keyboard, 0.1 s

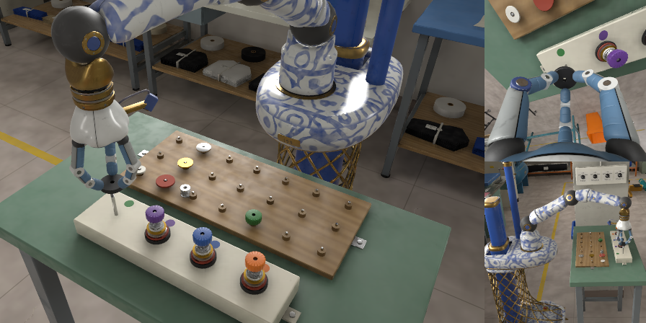R -211 495 586, 0 100 2, 14 2 -99, 28, tips 0 -21 147, 19 11 147, -19 11 147. Base. Camera 1498, 1 62 79, 100 -2 0

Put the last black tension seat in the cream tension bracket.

> x15
